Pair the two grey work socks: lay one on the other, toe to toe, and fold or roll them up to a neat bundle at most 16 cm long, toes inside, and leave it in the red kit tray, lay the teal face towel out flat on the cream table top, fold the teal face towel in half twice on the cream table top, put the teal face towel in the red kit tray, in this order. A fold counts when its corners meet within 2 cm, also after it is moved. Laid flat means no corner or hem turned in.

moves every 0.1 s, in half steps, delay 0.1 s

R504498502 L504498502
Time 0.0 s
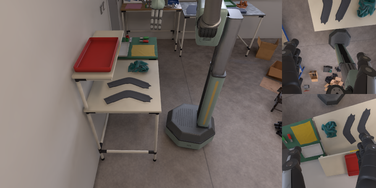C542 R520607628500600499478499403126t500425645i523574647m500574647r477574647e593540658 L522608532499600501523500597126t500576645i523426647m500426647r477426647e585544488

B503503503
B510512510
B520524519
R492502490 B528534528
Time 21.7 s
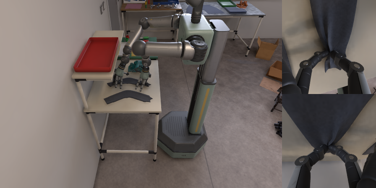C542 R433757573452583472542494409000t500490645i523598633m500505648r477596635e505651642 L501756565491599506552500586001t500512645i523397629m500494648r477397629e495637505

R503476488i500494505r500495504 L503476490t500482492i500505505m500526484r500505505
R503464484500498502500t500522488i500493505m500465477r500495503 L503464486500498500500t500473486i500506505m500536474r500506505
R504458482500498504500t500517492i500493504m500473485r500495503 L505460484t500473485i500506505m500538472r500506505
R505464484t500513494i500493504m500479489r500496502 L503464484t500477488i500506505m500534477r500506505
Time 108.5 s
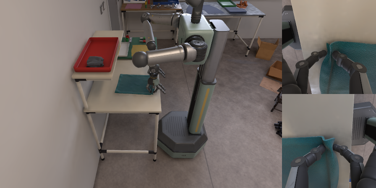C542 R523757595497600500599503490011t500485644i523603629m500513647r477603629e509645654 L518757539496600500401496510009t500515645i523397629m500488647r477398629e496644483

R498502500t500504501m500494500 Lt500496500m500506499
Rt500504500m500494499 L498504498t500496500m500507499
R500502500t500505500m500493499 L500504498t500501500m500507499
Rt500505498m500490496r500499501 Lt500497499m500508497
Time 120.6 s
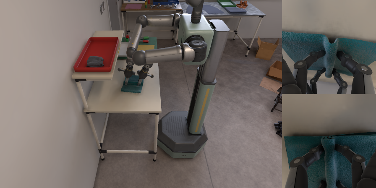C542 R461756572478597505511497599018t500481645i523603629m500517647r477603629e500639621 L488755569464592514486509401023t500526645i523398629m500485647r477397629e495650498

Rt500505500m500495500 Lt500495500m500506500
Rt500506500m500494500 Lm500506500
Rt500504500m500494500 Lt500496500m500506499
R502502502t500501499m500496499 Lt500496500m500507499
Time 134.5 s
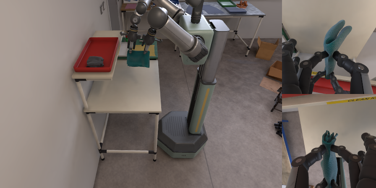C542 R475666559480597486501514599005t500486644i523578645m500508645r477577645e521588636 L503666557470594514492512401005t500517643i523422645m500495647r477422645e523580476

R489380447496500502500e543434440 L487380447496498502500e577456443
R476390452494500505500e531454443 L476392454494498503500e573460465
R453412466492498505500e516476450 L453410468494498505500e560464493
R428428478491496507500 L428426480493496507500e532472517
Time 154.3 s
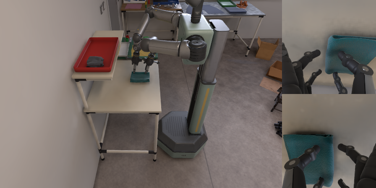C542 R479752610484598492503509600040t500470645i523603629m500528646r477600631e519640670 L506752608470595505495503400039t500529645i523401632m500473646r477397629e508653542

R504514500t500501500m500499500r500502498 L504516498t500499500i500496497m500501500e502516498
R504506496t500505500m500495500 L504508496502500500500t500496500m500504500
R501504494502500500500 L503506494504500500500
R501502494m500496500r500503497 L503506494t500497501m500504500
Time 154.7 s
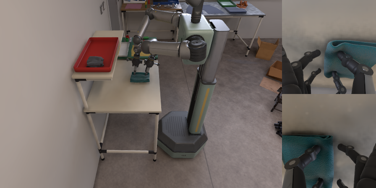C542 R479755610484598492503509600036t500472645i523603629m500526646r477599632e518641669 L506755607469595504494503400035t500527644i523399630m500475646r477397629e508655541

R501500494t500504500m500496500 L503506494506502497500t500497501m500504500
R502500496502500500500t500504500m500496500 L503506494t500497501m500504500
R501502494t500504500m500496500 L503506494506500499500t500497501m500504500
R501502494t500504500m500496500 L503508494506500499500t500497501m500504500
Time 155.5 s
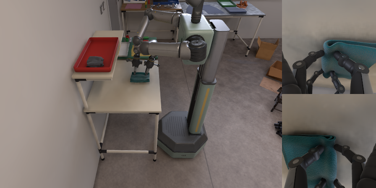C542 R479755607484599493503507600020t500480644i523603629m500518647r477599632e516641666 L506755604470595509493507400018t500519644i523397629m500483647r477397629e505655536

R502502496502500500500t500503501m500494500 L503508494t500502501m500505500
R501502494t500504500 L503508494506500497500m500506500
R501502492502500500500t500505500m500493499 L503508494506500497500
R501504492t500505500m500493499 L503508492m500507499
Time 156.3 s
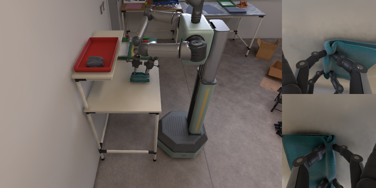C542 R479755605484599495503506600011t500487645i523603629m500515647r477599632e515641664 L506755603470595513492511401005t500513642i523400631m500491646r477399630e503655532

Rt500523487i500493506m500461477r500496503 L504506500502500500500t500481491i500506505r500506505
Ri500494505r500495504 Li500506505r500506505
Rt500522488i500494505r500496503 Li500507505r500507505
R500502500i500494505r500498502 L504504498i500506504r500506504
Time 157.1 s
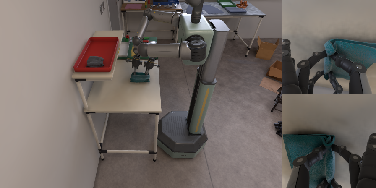C542 R479753605484599495503506600005t500488644i523589640m500511646r477586642e515638664 L506753602470595513492511401003t500512642i523413641m500491645r477413641e502653531

R501460488r500503498e497476494 L503460488i500505502r500505503
R501472490e497484494 L503472492i500505502
R500484496e498496496 L502486496i500505502r500502501
L502494498i500504502
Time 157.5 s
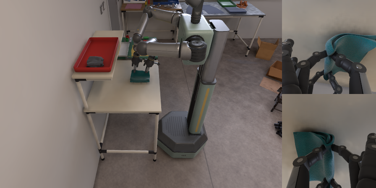C542 R479746603484599495503506600005t500488644i523589640m500511646r477585643e515635664 L506746600470595514492512401003t500512642i523419644m500491645r477418644e501650529

hold
Lr500501500
hold
Lr500501500
R501492492 L503492494r500502501
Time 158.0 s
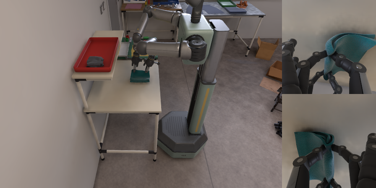C542 R479746603484599495503506600005t500488644i523589640m500511646r477585642e515635664 L506746600470595513492512401003t500512642i523422645m500491645r477420644e501649529

R501478484 L503480486r500503501
R501460470 L499460472e486456477
R500438454498500502500 L500438456502500500500e485422469
R499424444 L501424446e488402459
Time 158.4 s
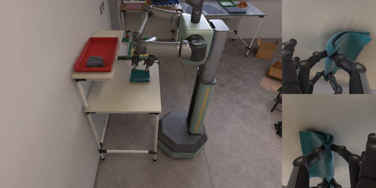C542 R479740599484599494503506600005t500488644i523589640m500511646r477585642e513631661 L506740596470595514492512401003t500512642i523422645m500491645r477423645e499640524

R501420440496500502500 L499420444e491406449
R501412440 L499414444e501398450
R501402440496500500500 L499402444e507400441
R501390442 L499390444e518392434
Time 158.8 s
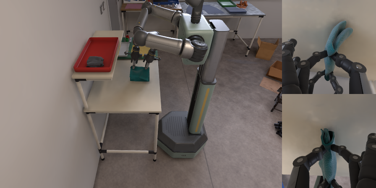C542 R478721586482598492503509600005t500488644i523589640m500511646r477586642e512620654 L505721584470594515492513401003t500512642i523422645m500492645r477423645e499618513

R501380444498498502500 L501382444e529390427
R499372442496498502500 L501372442498500500500e541390420
R501372442 L501372442e555394417
R501374444496500500500e524414456 L499374444498500500500e558410414
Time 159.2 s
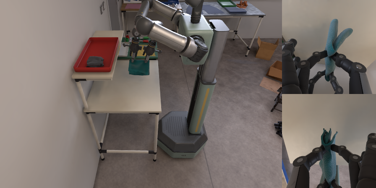C542 R478695574481598489502511599005t500488644i523589640m500510646r477586642e514605647 L505695572470594515491513401003t500512642i523422645m500492645r477423645e508594496

R499374444496500502500e530414453 L499374444498498500500e556432413
R499374444496500502500e538416450 L499374444498498500500e562442414
R499374442e539422446 L497374444e581436420
R499372444496500502500e543428444 L497372446498500500500e584444426
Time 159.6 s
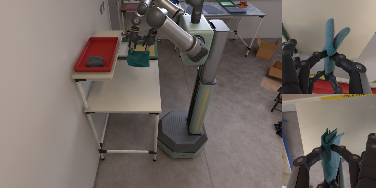C542 R477668562480597487502514599005t500488644i523589640m500510646r477586642e522586637 L504668560470594514492512401003t500512642i523422645m500492645r477423645e524579477

R501374444496498502500e549430441 L499374446496498500500e585454438
R487384451494498503500e543444440 L487384451496498502500e582458456
R463404463494498505500 L463402463494498505500e559468483
R430430478493498507500 L430428480493496507500e524480516
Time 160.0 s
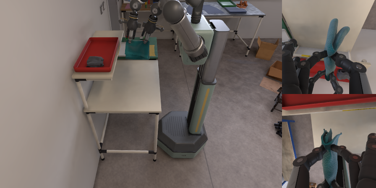C542 R475642550478596484500517599005t500488644i523589640m500510646r477586642e531574624 L502642548468594512492510401003t500512642i523422645m500492645r477423645e540570467

R397454493489498509500 L397454497491496507500e515474549
R380470505489498509500 L380470505489496509500e504474566
R376472507489498511500 L376470507489494513500e489484573
R380472503487496515500 L380472507489494515500e479496574
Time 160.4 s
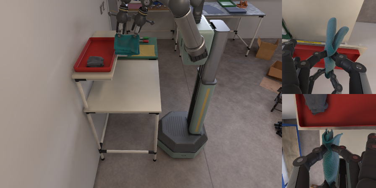C542 R452632548474594477497523597005t500488644i523589640m500510646r477586642e527577614 L479632547463593505494503400003t500512642i523422645m500492645r477423645e541565479

R388476502488496519500 L388478504490494519500e475504573
R392486504488496527500 L392488506490494527500e472508565
R400498507489494535500 L400502509489492537500t500481491e473512553
R405508511488492539500 L407512513490492541500e466520543
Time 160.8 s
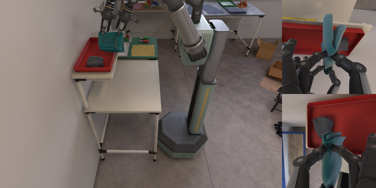C542 R427628549460586468489530595005t500488644i523589640m500510646r477586642e521584611 L454628547449586496500495400003t500512642i523422645m500492645r477423645e536566493

R411512512486492541500 L411514516490492541500e462524544
R423520513485494535500 L423522517489492537500
R445532515486494523500 L445534517490492525500
R467540517489492511500 L468544521491492511500m500532479
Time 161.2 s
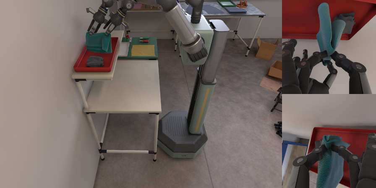C542 R408632551442571459476534591004t500488644i523589640m500509645r477586642e515592622 L435632549429569485508488401003t500512643i523422645m500492645r477423645e529571503

R486544521490494501500 L486546525492492501500
R497544528495498494500m500466479 L499546530497496494500
R503538532501502492500 L505540532503502492500m500532479
R504532526507506491500 L504534526507508493500
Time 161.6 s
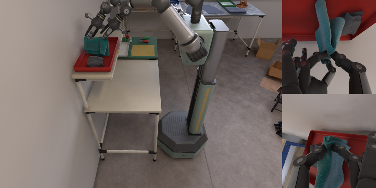C542 R404641557444569454474538589004t500488644i523589640m500509645r477586642e512597628 L431642555431569480512484402003t500512643i523422645m500492645r477423645e524577512

R505528516515512493500 L504528518514514495500
R505522506520514496500 L505524508516516497500e486506457
R504516498516512499500 L504518496514512499500
R504508498510506501500 L504508496508506499500
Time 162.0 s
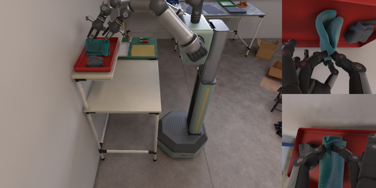C542 R404648561444575466483530594004t500488644i523589640m500510646r477586642e512596622 L431648559432573493502492400003t500512643i523422645m500492645r477423645e522578504

L504502502504504500500m500533479
R504498504502502500500
L504498502500500500500
R504498500 Lt500480490
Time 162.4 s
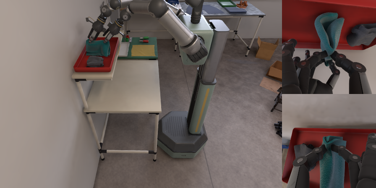C542 R404648561443577470485526595004t500488644i523589640m500510646r477586642e512595620 L431649560432573497500495400003t500512643i523422645m500492646r477423645e521578502

hold
hold
L502498500
R502500502 L502498502
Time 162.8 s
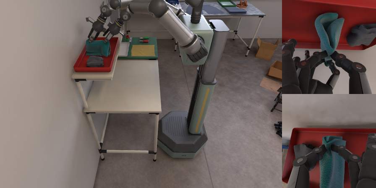C542 R404648561443577470485526595004t500488644i523589640m500510646r477586642e512595620 L431649559432573496500495400003t500512643i523422645m500492646r477423645e521578502

R503500506502502500500 L503500506502502500500
R503504510504504498500 L503504510504504498500
R503510514508506497500 L503512514508506497500
R504520520514508497500 L504518520512510497500m500533478
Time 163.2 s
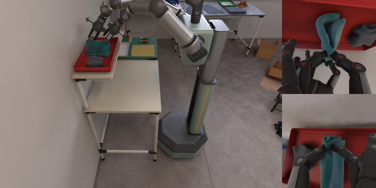C542 R404649562443578473487525596004t500488644i523589640m500510646r477586642e512595619 L431650561433574499498497400003t500512643i523422645m500492646r477423645e520579501

R504526524518512496500 L504526526516514497500
R505532528522514496500m500465478 L505534528518516496500
R505534530524516496500 L505536528520518498500
R505534530524516498500 L505536530520518498500
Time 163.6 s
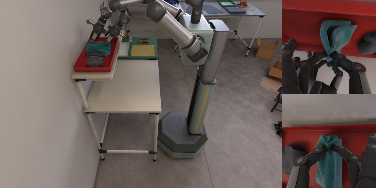C542 R405656568444582489496511599004t500488644i523589640m500510646r477586642e512596612 L432656567435575515488509401002t500512643i523422645m500492646r477423645e516584494

R505532530522514500500 L505532530520516498500e477530472
R505530528518514498500e487530467 L505530530518514498500
R504524526514512499500e481536472 L504524526512512499500
R504518522512508497500e486534479 L504518520510510497500
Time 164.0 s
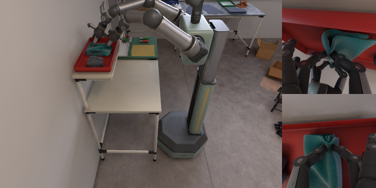C542 R405663575445583507507497600004t500489643i523589640m500510646r477586642e510600606 L432663573439573531477522405002t500511643i523422645m500492646r477423645e512589489

R503512516508504497500e490526483 L503510514
R505508508504502500500e491520489 L505506508504504500500
hold
L504498502
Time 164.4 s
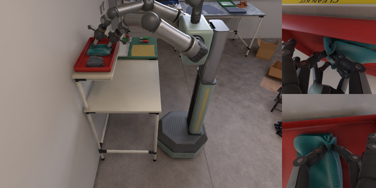C542 R405666577446584512509492599004t500489643i523589640m500511647r477586642e509602606 L432666576441572537474526407002t500511642i523422645m500492646r477423645e511591487

hold
hold
hold
R502490496496498500500 L503490494496496500500
R503478488488492501500 L503478486490490501500
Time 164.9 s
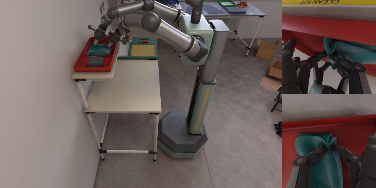C542 R405666577446584512509492599004t500489643i523589640m500511647r477586642e509602606 L432666576441572536474526407002t500511642i523422645m500492646r477423645e511591488

R504462478478486502500 L504460476482484502500
R503448468468480501500 L503446466474478500500
R502442458464476503500 L502440458468474503500
R502440454462474505500 L500438452466470505500m500534478
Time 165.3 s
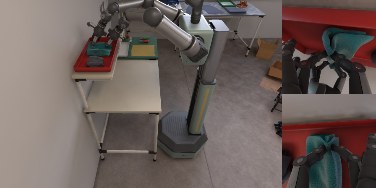C542 R405657571445583490498510599004t500488644i523589640m500510646r477587642e510599616 L432657569437576518486511402002t500512643i523422645m500492646r477423645e517583497

R501438450463474507500 L499436448468470507500e537468575
R501442450467478511500 L501440448473474509500e534474561
R501448450477482512500 L501444450479480512500e526480542
R502454456483486512500 L502452456485484513500
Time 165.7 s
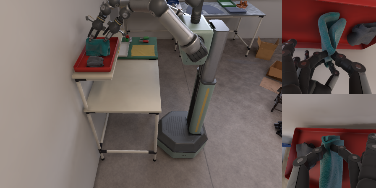C542 R404644560444573461479533592004t500488644i523589640m500509646r477587642e511599625 L431644558432573488506489401002t500512643i523422645m500493646r477423645e524576508

R503466466489492509500 L501464464491490511500
R502478480493496507500 L502480478493494507500t500479489
R501494494 L501496494
R503508510498498498500 L503508512498498498500
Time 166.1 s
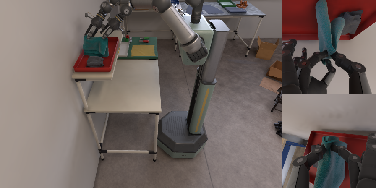C542 R404638553442567453472538588004t500488644i523589640m500509646r477587642e511600627 L431638552429567479513483402002t500512643i523422645m500493646r477423645e526574510

R502522526499500494500 L502522526499500492500
R503532536501500490500 L503532536501502490500
R504538542503502488500 L504536540503504490500
R504538544509506489500 L504538542507506489500
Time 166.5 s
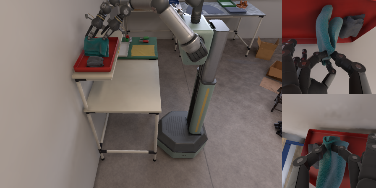C542 R404644559446570453474540588004t500488644i523589640m500509646r477587642e510602630 L431644558433571480511483402002t500512643i523422645m500493646r477423645e523578515

R506538542517512490500 L506540542515512489500
R507538537523516492500 L505540538521518490500
R507540532530518493500 L505540532526522496500e473516448
R505542530534522495500 L505542532530524497500
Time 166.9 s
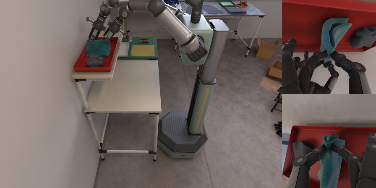C542 R405653569448579468485529595004t500488644i523589640m500509646r477587642e510600625 L432653568437577495500494400002t500512643i523422645m500493646r477423645e519582509

R505540530536524497500 L505544530532524499500
R503536528536522499500 L505538528530524499500
R504534526532520501500 L504534526526524500500
R506528522526518502500m500465477 L504528522522520502500
